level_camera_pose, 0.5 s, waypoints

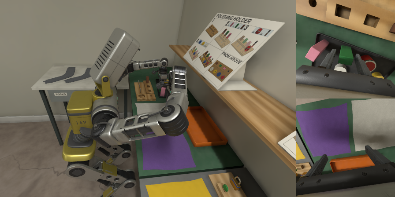R 164 475 638, 0 100 0, -22 0 98, 110. L 157 601 1124, 0 100 0, -18 0 98, 56. Base. Camera 661, 4 55 83, 100 -8 0
R541619410500600500478500598110 L539650531500600500482500598056 B500500500

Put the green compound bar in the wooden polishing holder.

L539648531500600500482500598024
